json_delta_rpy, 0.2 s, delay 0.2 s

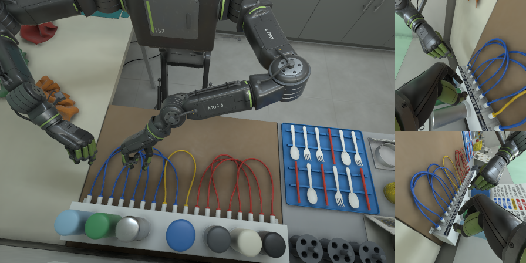R 537 -231 160, 63 0 -78, -1 100 -1, 13, tips 15 27 125, 15 66 125, 6 43 74, -10 40 66, -21 39 59. L 539 -64 162, 62 -1 -78, 1 100 0, 13, tips 15 -27 124, 15 -66 125, 7 -44 75, -10 -40 66, -21 -39 60. Base. Camera 691 109 810, -40 0 -92, -8 100 3

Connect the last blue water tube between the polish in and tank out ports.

{"right": {"position": {"x": -0.4, "y": -1.6, "z": 1.1}}, "left": {"position": {"x": -0.5, "y": 0.4, "z": 1.2}}}
